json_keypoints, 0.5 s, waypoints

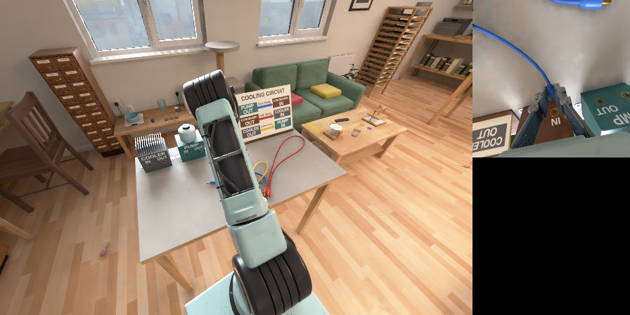R 639 -218 61, 28 -3 -96, 12 99 0, 16. Base. Camera -9 92 704, 62 -38 -69, -52 -85 0
{"arm": {"points": [605.9, -213.7, 176.0, 636.9, -235.9, 60.8, 641.2, -199.7, 60.8]}, "base": [0.0, 0.0, 0.000]}

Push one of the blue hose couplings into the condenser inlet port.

{"arm": {"points": [618.6, -221.5, 177.2, 651.4, -236.0, 62.2, 654.1, -216.2, 62.2]}}
